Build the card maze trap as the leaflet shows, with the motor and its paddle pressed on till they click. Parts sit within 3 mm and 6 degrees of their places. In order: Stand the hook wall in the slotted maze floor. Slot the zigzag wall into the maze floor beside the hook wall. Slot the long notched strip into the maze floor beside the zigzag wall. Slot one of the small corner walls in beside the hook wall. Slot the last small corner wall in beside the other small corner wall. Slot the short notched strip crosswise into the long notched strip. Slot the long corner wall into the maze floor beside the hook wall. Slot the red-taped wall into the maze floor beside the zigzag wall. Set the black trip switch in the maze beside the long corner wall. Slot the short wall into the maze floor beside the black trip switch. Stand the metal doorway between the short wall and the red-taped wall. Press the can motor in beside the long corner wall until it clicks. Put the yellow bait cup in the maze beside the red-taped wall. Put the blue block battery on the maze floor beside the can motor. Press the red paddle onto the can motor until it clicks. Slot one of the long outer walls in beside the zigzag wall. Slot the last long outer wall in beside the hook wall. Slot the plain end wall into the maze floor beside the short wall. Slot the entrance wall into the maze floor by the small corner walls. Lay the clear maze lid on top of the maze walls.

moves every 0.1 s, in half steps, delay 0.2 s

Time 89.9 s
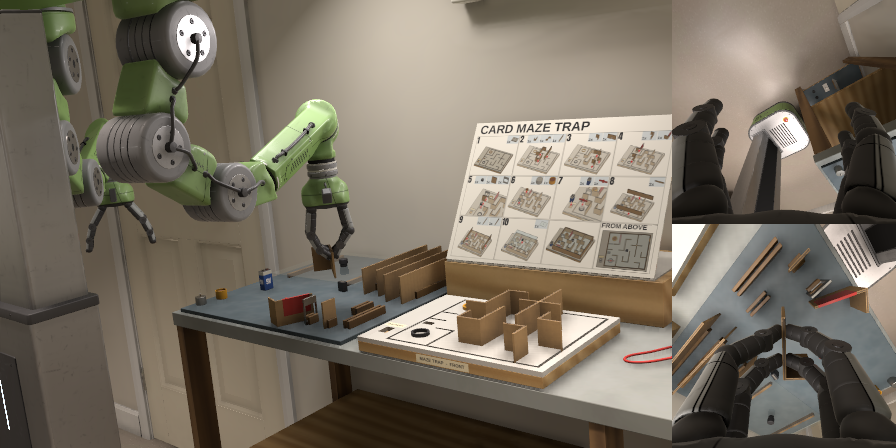C510 R497579619500600500400500499000t518494646i518507646m482506646r482493646e449537562 L360580708500600500597500524126t518574647i518426647m482426647r482574647e364536633

R608500412498542499500
R593500399498546499500
R579498386499546497500
R558498374499546497500
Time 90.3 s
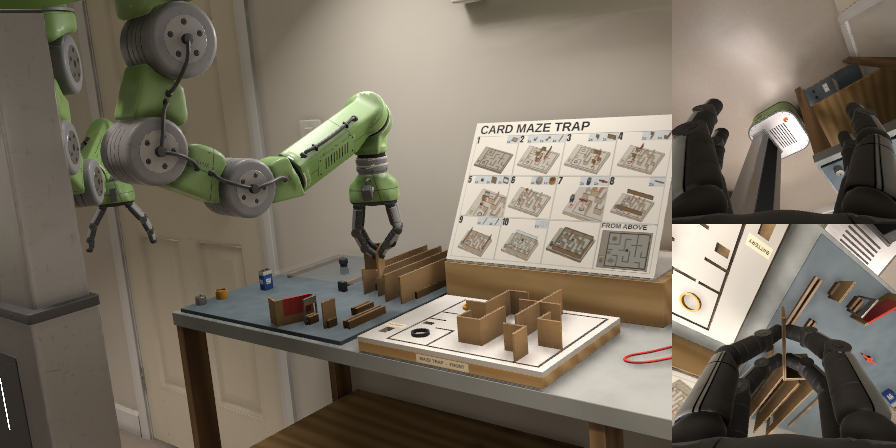C510 R519579600499600501405499530000t518494646i518507646m482506646r482493646e456537560 L360580708500600500597500524126t518574647i518426647m482426647r482574647e364536633

R542500370498544499500
R528500371498538499500
R519502377498534499500
R515510386498528499500e492500474
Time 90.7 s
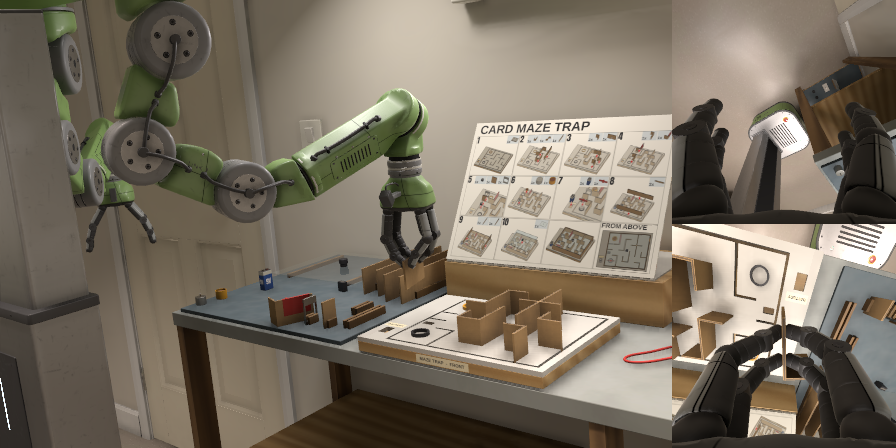C510 R527579577500600501416499554000t518494646i518507646m482506646r482493646e457538553 L360580708500600500597500524126t518574647i518426647m482426647r482574647e364536633

R513522397497522501500e496504479
R509544432497514501500e495516488
R505564468
R501560491498502499500
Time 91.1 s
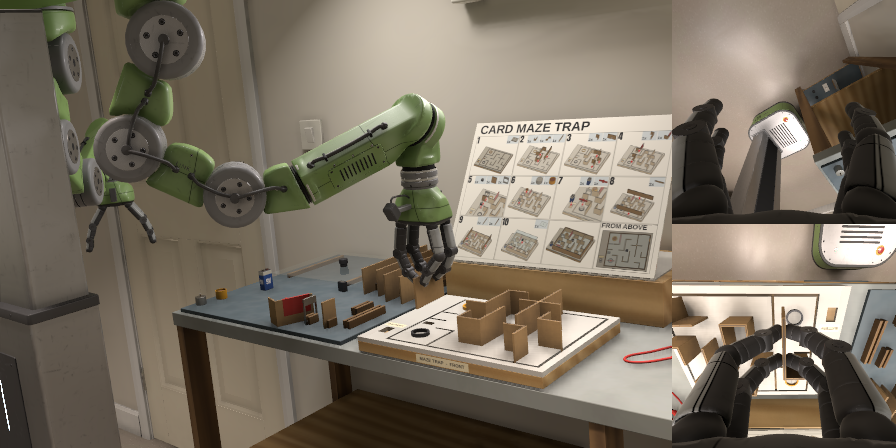C510 R529584557499600501426499567000t518494646i518507646m482506646r482493646e455539549 L360580708500600500597500524126t518574647i518426647m482426647r482574647e364536633

R499542497
R498520499
hold
R497500498
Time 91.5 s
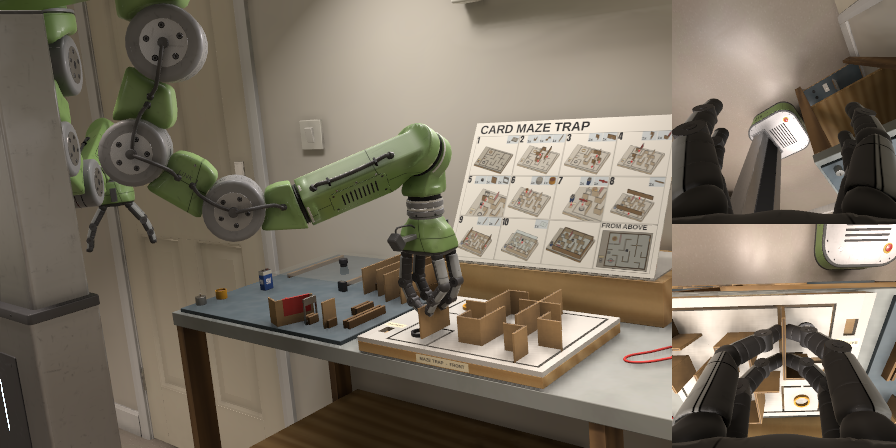C510 R530593556499600500426499567000t518494646i518507646m482506646r482493646e455544549 L360580708500600500597500523126t518574647i518426647m482426647r482574647e364536633

hold
hold
hold
R503500499
R505502499
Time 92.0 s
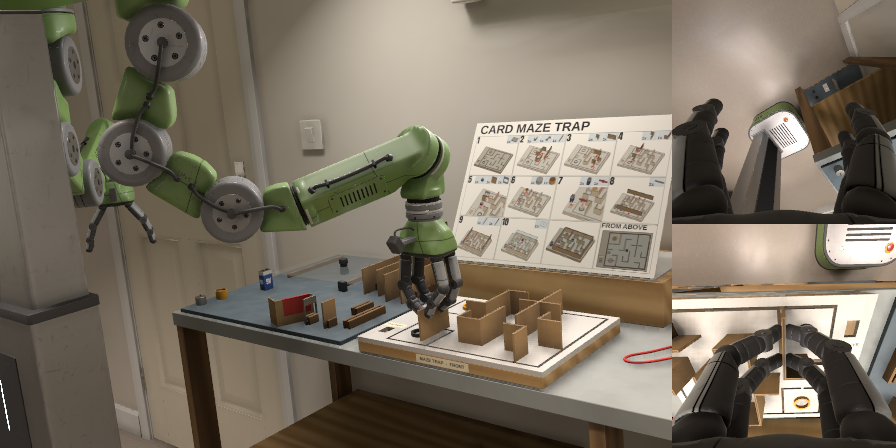C510 R530594556500600500426500567000t518494646i518507646m482506646r482493646e454544549 L360580708500600500597500524126t518574647i518426647m482426647r482574647e364536633

R508502498501498503500
R510504499
R509504501
R503504499
